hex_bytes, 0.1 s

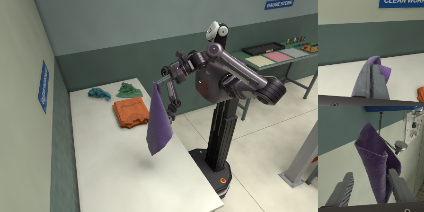R 11 930 1052, -29 -18 -94, 96 -1 -30, 55. L -9 478 823, -88 46 -11, -12 0 99, 3. Base. Camera 1921, -2 60 80, 100 3 0

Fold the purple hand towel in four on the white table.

7F87E37F77AE7DB80F8058148227E57827F1845F9A800800800
